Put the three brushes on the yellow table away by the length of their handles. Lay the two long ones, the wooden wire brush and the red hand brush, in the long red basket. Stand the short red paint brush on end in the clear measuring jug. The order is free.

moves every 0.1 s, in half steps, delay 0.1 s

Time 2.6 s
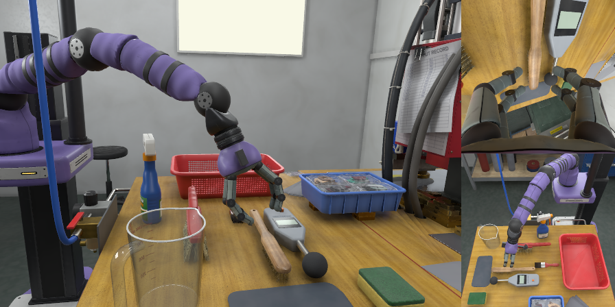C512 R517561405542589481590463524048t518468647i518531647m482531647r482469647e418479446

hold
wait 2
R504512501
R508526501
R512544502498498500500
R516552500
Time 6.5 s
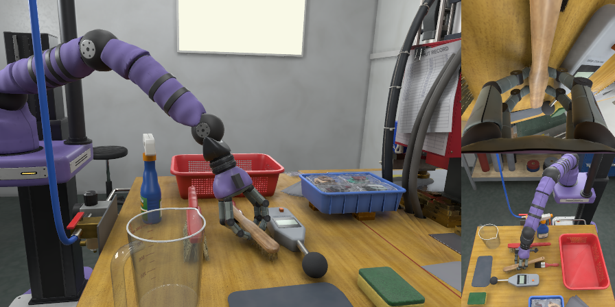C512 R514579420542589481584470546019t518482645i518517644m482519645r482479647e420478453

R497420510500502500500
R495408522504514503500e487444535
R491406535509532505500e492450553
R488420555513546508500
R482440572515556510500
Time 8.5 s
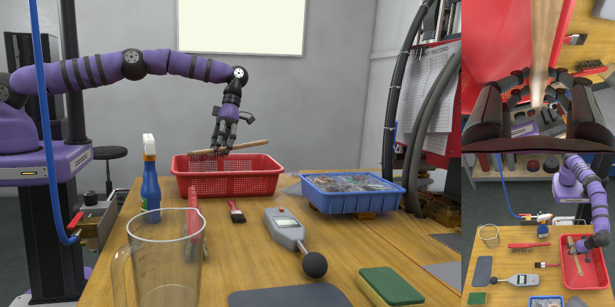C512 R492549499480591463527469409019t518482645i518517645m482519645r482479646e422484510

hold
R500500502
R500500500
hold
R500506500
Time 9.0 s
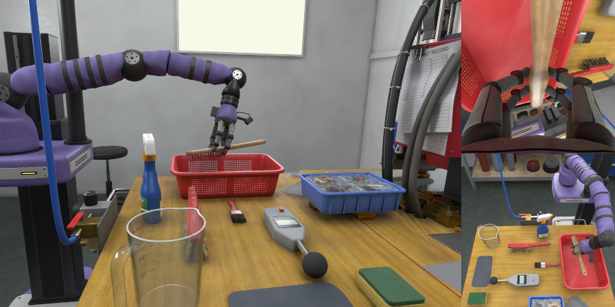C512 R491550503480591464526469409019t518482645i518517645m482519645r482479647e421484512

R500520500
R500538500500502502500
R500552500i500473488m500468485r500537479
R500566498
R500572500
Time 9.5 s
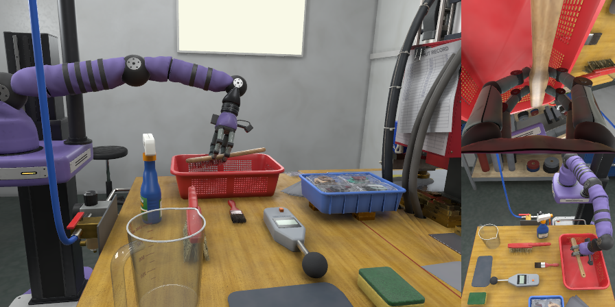C512 R491558503479591464526469408019t518482645i518517645m482519645r482479646e423489512

R500566500
R500552500
R500538502
R500528500
R500516500
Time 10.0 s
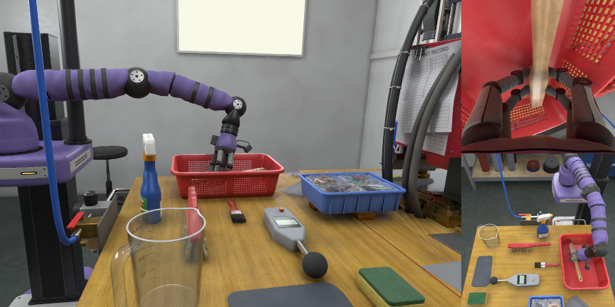C512 R491575503479591464526469408019t518482645i518517645m482519645r482479646e424499512

hold
hold
hold
R500500500t500512495i500486495m500483494r500520492
Rt500499500i500499500m500499500r500501500
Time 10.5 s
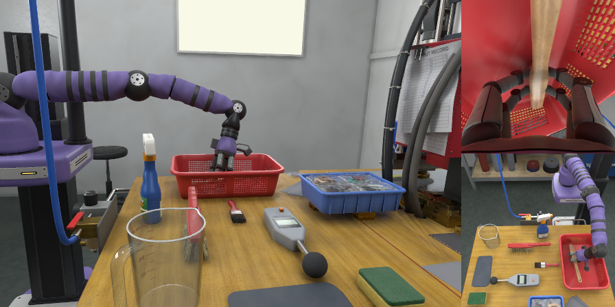C512 R490577503479591464526469408019t518482645i518517645m482520645r482479646e424500512

Ri500501500m500501500r500499500
Rt500499500r500499500
Rt500499500i500501500m500501500r500499500
Rt500498500i500502500m500502500r500499500
Rt500491500i500511500m500509500r500492499
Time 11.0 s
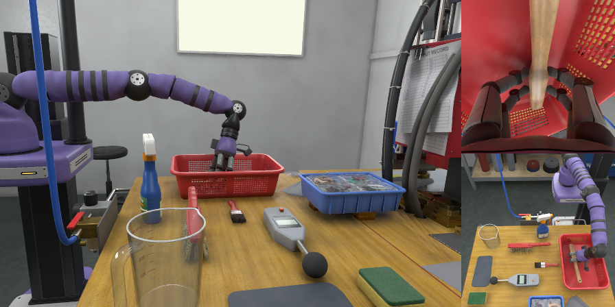C512 R491577503479591464526469408025t518479646i518520646m482522646r482476647e424500512

Rt500486501i500517500m500512501r500489500
Rm500510501
Rt500494500i500507500
Ri500501500
hold
R500490500m500501500
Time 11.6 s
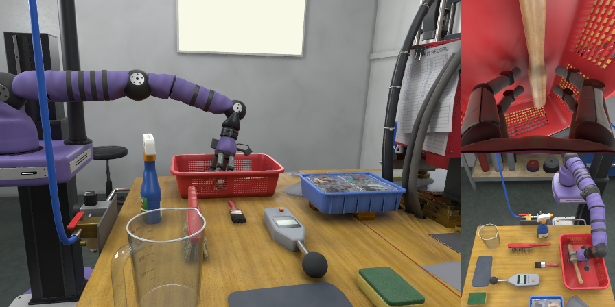C512 R491577503479591464526469408055t518465646i518536646m482534647r482465647e424500512

R502472502
R503448507498498498500
R505426509
R502410500502496498500
R501404482506490501500
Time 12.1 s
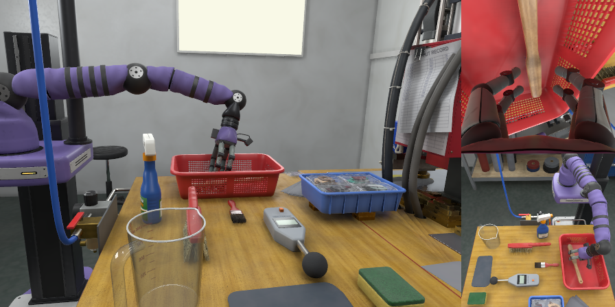C512 R491566504480591463526468409055t518465646i518535646m482535647r482465647e423494513

R498414457512476504500e481412489
R494438426517460506500e475400476
R487462405521448509500e476402458
R484482397521444509500e478418442
R487492395521444507500e483434433
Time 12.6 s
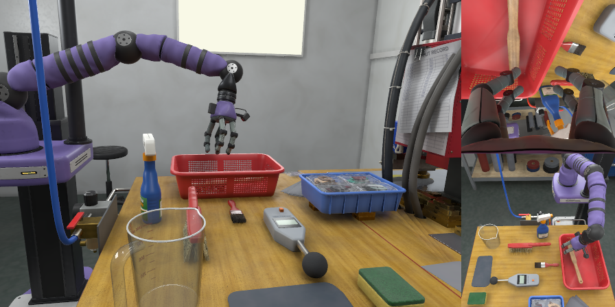C512 R490546489486595471553482417055t518465646i518535646m482535647r482465647e418469507

R487494395520444505500
R485494395520442505500
R485494395518442505500
R487494393518442503500
R487494395516442500500
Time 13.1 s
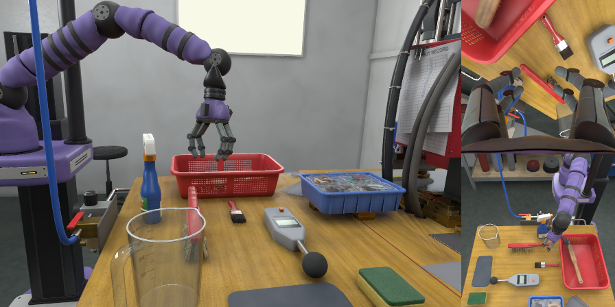C512 R486545460494598484590498456055t518465646i518535646m482535647r482465647e413454486

R487500393516442498500
R487506395516442498500
R488518401512452498500
R488530413508468499500
R491536434506482501500
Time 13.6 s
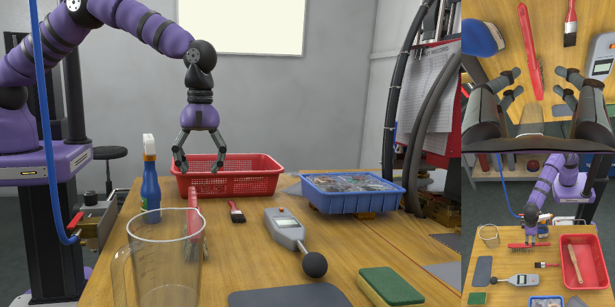C512 R482547431500600497600500508055t518465646i518535646m482535647r482465647e410453461

R496532457502492500500
R497522479
hold
hold
hold
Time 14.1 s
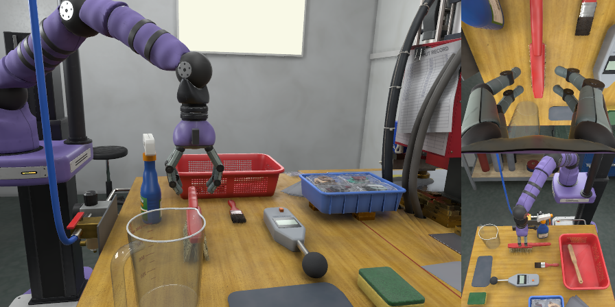C512 R481554421500600500599500517055t518465646i518535646m482535647r482465647e411459453

hold
R498500498
R498502498
R500514500
R502528502
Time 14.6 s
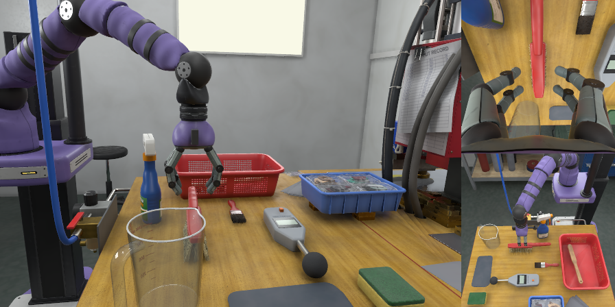C512 R480554420500600500599500516055t518465646i518535646m482535647r482465647e410459452

R502544502
R500556502e516528502
R498556500
R500548500
R498536500
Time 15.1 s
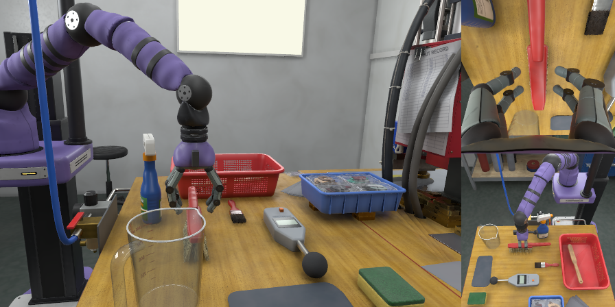C512 R481566421500600500599500516055t518465646i518535646m482535647r482465647e414465452

R500524500
R500512500
hold
hold
hold
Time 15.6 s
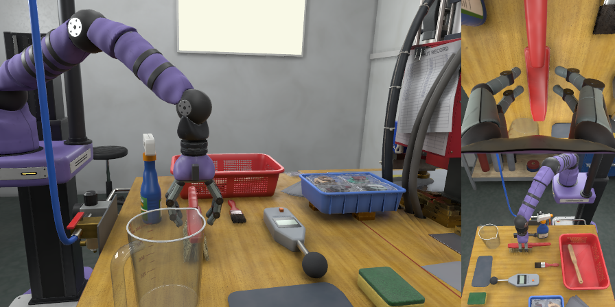C512 R481572421500600500599500516055t518465646i518535646m482535647r482465647e415468451

hold
Rt500502500i500498500m500497500r500503500
Rt500508500i500492500m500492500r500509500
Rt500511500i500489500m500488500r500512500
Rt500511500i500489500m500488500r500512500
Rt500510500i500489500m500494500r500506500
Rt500499501i500500501m500501500r500500499
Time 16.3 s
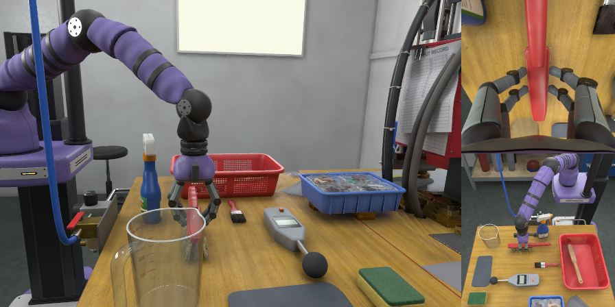C512 R481572421500600500599500516033t518476647i518525646m482525647r482475647e415468451

Rt500508497i500487496m500485495r500515495
Rt500519492i500473489m500471488r500529488
R500498502t500526488i500464482m500462481r500538481
R499482504
R499460506r500536482
R501436508
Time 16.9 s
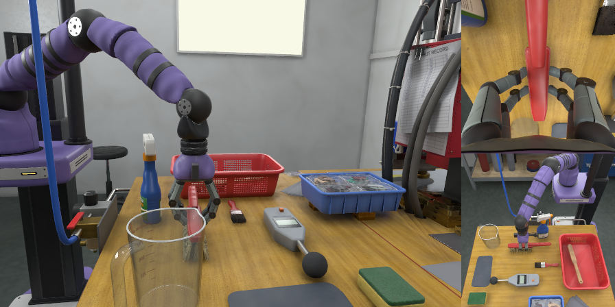C512 R481571421500600500599500516030t518478646i518523646m482523646r482478646e415467452

R502418514500502500500
R504410531500514500500
R507412548500526500500
R513430568502538500500
R517452583502546500500
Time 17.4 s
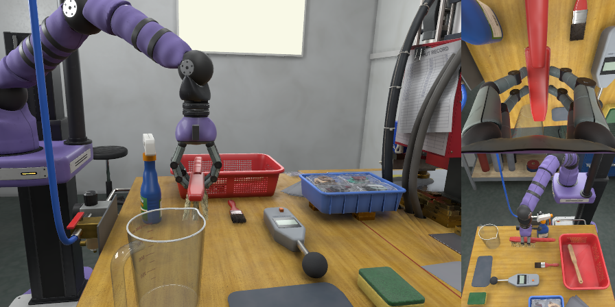C512 R482550428500600500600500506030t518478646i518523646m482523646r482478646e410456458

R517474593500550502500
R518488600500550502500
R518494602500550500500
R514496601500552500500e504498569
R508496602500552500500
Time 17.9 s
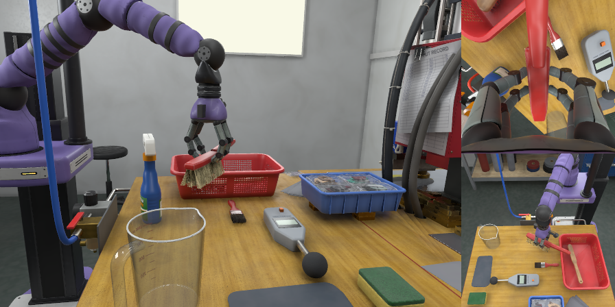C512 R487543454500600500591500459030t518478646i518523646m482523646r482478646e411452474

R504498604500550500500
R500496601500550500500
R498496603500552500500
R494496602500552500500
R492498602500550500500
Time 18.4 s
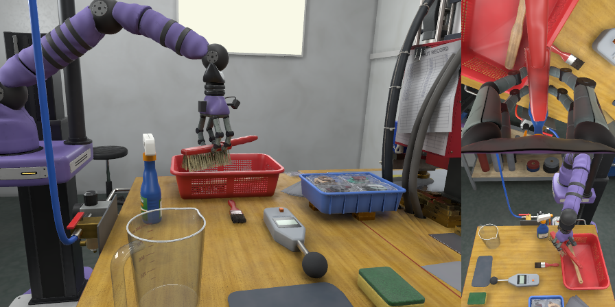C512 R488543483500600500561500420030t518478646i518523646m482523646r482478646e411452492

R492498600500550500500
R492500600500546500500
R495502594500534500500
R498506583500522498500
R499506563
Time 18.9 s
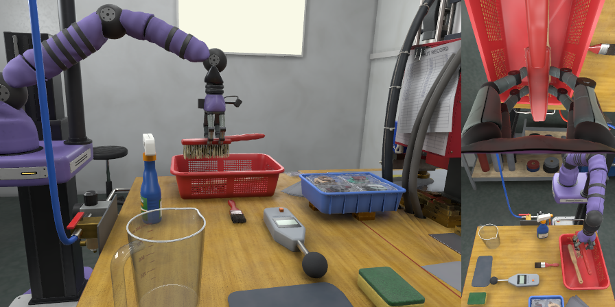C512 R487543511500600500521500402030t518478646i518523646m482523646r482478646e408453508

R500504542500502500500
R501502520
hold
hold
hold
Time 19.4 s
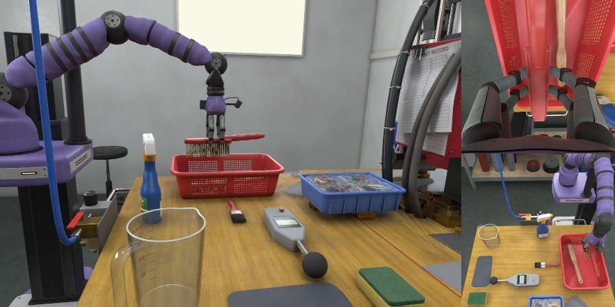C512 R487545521500600500517500401030t518478646i518523646m482523646r482478646e408456513

R498512500
R498528500
R500546500
R500558500i500464482r500535484
R500568500
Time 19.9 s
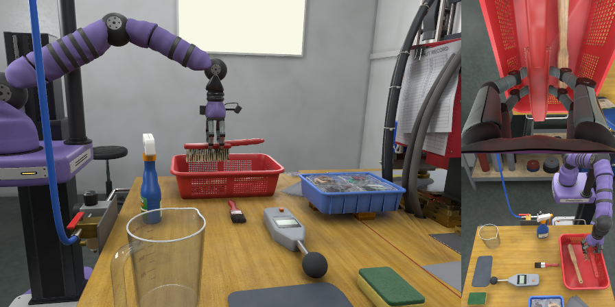C512 R487551521500600500517500401030t518478646i518523646m482523646r482478646e409458513

R500570500
R500560500
R500546500
R498530500
R498520500
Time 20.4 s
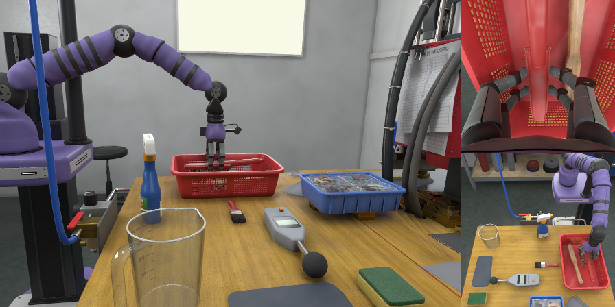C512 R487568521500600500517500401030t518478646i518523646m482523646r482478646e414467514

R500508500
hold
hold
hold
R498500500t500512496i500480493m500480493r500519494
Rt501500500i500499500m500499500r500501500
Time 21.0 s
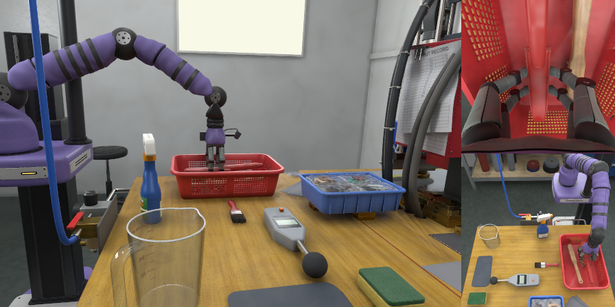C512 R487571521500600500517500401030t518478646i518523646m482523646r482478646e414468514

Rt500499500i500501500m500501500r500499500
R500500500t500499500i500501500m500501500r500499500
Rt500499500i500501500m500501500r500499500
Rt500498500i500502500m500502500r500498500
Rt500491500i500509500m500509500r500491500
Ri500508500
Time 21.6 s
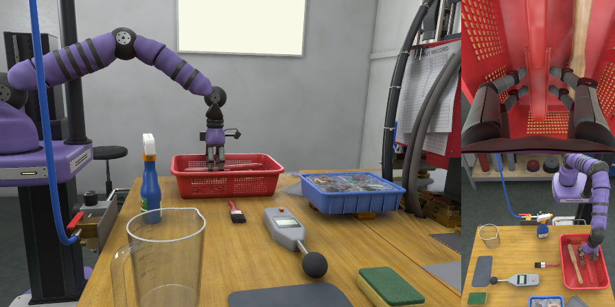C512 R487571521500600500517500401038t519474646i518527647m482527647r482474647e414468514

Rm500506500
Rm500502500
R500490500
R500474500
R500452500
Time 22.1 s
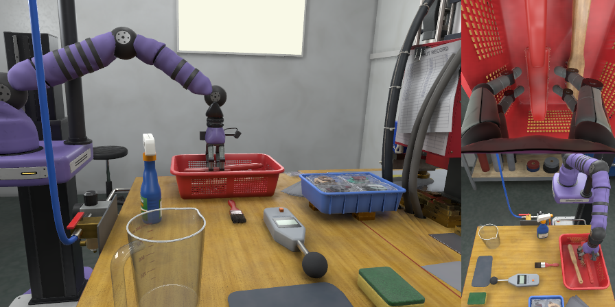C512 R487570521500600500517500401052t519466646i518534647m482534647r482466647e414468514

R500430498
R504420486500494500500
R509420463500482500500
R517438440500466500500
R521468422500452498500
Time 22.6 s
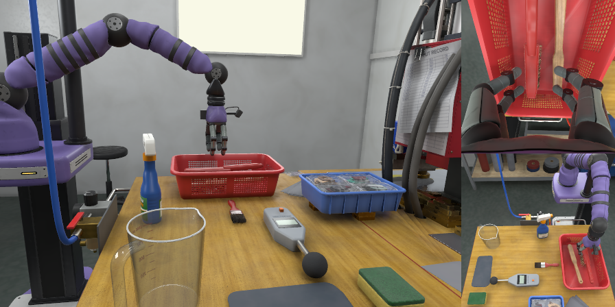C512 R488550515501600500527500404052t519466646i518534647m482534647r482466647e411459510

R523494412500444498500
R523504408500442498500e520508446
R525508409498442498500
R525508411498440498500
R523510408498440498500
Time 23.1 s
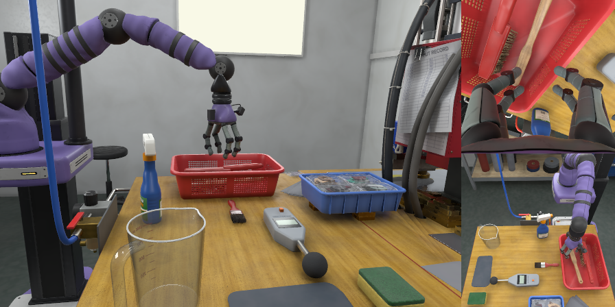C512 R495549490502600500573498432052t519466646i518534647m482534647r482466647e414458495

R523510408498442498500
R525508411498442498500
R523510410498440498500
R523516410498440498500
R524522413498442498500
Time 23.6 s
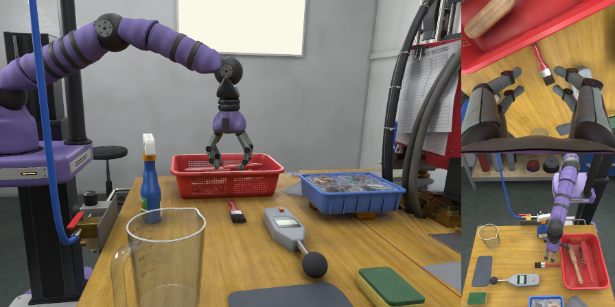C512 R501552464504600501598496483052t519466646i518534647m482534647r482466647e419465477

R524530417498452498500
R519538426498468498500
R514538445498482498500
R509532465
R505522480
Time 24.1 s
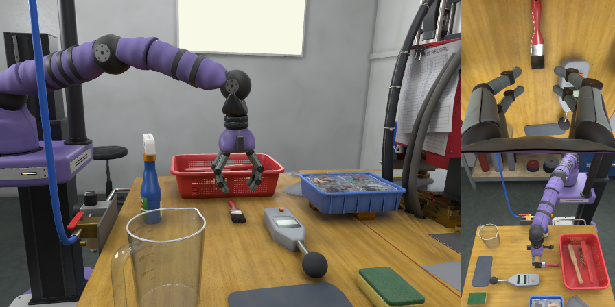C512 R506562445505600501599495516052t519466646i518534647m482534647r482466647e423480463

hold
hold
hold
hold
R502516498
R503534494
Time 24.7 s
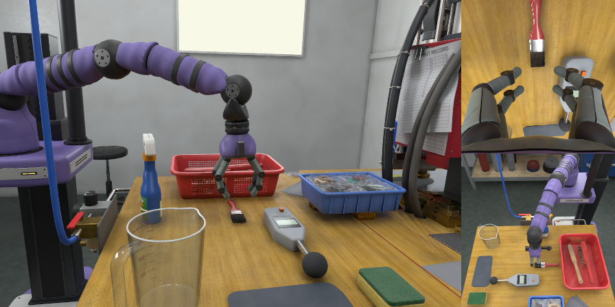C512 R506564443505600501599495516052t519466646i518534647m482534647r482466647e424483462

R503554490
R503564490
R503560492
R503548496
R500532498
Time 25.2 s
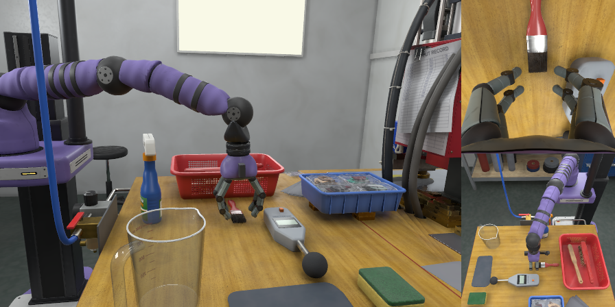C512 R507578441505600501599495516052t519466646i518534647m482534647r482466647e426495460

R500520500
R500510500
hold
hold
Rt500502500i500497500m500497500r500502500
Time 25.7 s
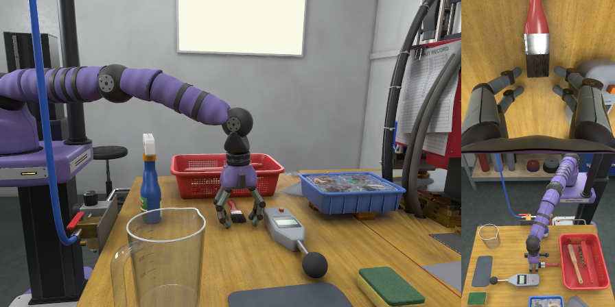C512 R507583441505600500599495516052t519466646i518534647m482534647r482466646e426499460

Rt500505500i500495500m500495500r500505500
Rm500495500
Rt500505500i500495500m500495500
Rt500505500i500495500m500495500r500504500
Ri500495500m500495500r500504500
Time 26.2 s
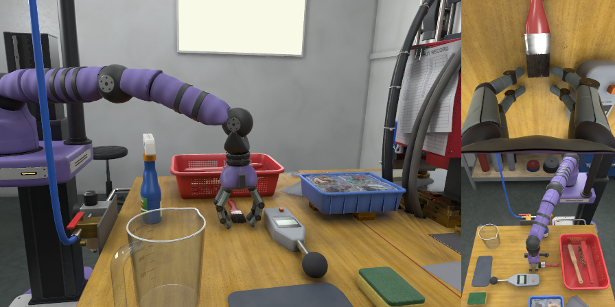C512 R507583441505600500599495516042t519471646i518528647m482528647r482469646e426499460

Rt500505500i500495500m500495500
Rt500504500i500495500m500495500r500504500
Rt500504500i500495500m500495500r500504500
Rt500499500i500499500m500495500r500504500
Rm500495500r500504501
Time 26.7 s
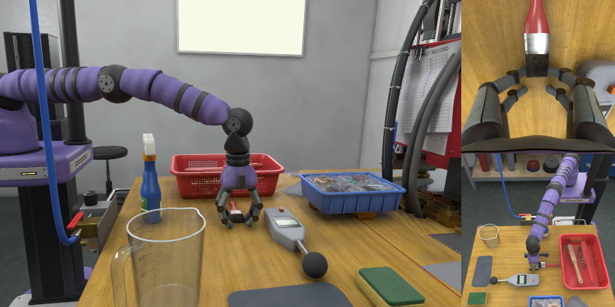C512 R507583441505600501599495516033t519475647i518523647m482520647r482474646e426499460

Ri500501500m500495500r500504501
Rm500495500r500504500
Rm500495500r500505500
Rm500495500r500505500
Rm500495500r500505500
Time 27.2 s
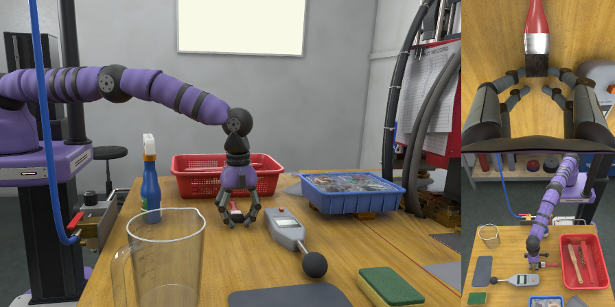C512 R507583441505600500599495516035t518473646i518524647m482513647r482478646e426499460

Rm500495500r500505500
Rm500494500r500505500
Rm500495500r500505500
Rr500505500
Rr500505500
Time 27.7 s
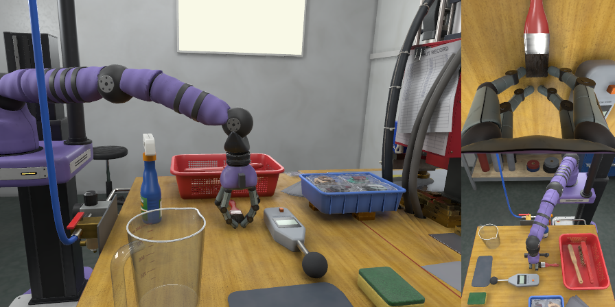C512 R507583441505600501599495516035t518473646i518524647m482506647r482486647e426499460

Rr500505500
Rr500505500
Rr500505500
Rr500506500
Rt500503499i500493498m500493497r500506497
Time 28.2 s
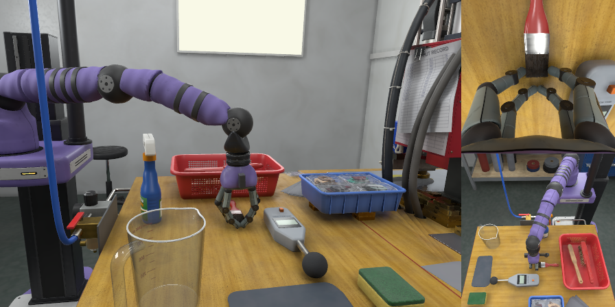C512 R507583441505600501599495516035t518473646i518524647m482505647r482491647e426499460

Rt500510498i500484495m500484492r500514493
Rt500516495i500476491m500476487r500521488
R500500500t500517494m500476486r500522487
R501482496t500517495r500522488
R499458492
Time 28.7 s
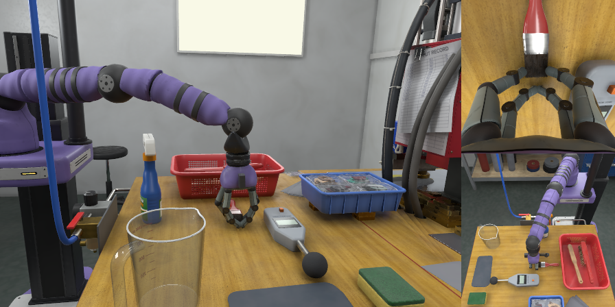C512 R507582441505600501599495516027t518476645i518519646m482503646r482493646e426499460

R494432485496498497500t500513496i500479491m500476486r500522488
R491414479493496495500t500511496
R488408472486492488500
R485410466478488483500
R481416461474486482500e460388527
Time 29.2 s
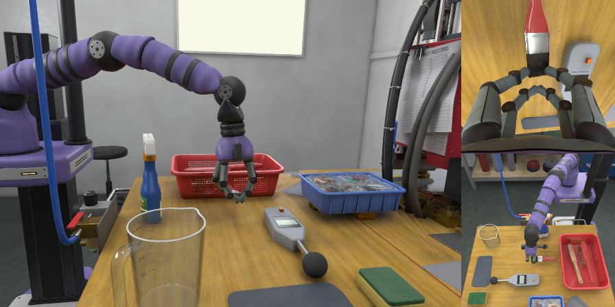C512 R505562434512599492597489521024t518479645i518519646m482503646r482493646e422479460

R482424457472486482500
R480430453470488482500
R479432449470488482500
R478436444470486482500
R476440440470486484500
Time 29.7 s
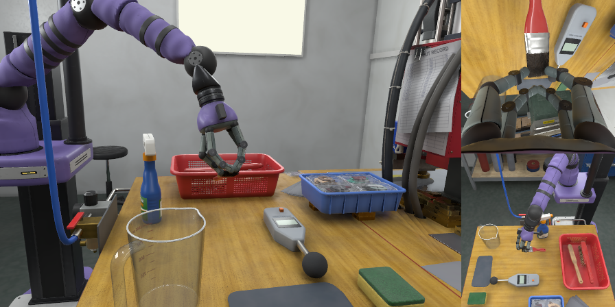C512 R500541421532589469591481538024t518479645i518519646m482503646r482493646e410453467

R476442438468488483500
R476444438468490483500
R476446438468490485500
R477448436468490485500
R475452434468492485500
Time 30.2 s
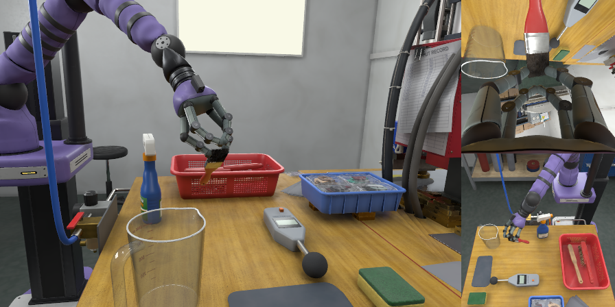C512 R494525402549571449582482554024t518479645i518519646m482503646r482493646e402441472

R475452432465494487500
R475454432465494487500
R476456430465494487500
R472460425465494487500
R473464421465494487500i500477490
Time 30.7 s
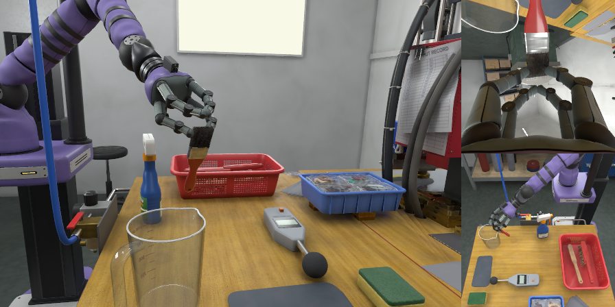C512 R487511382561545434576491564024t518479645i518519646m482503646r482493646e405444483

R473472419471496490500
R473484419481500493500
R477492434490500497500
R484500455
R491500479
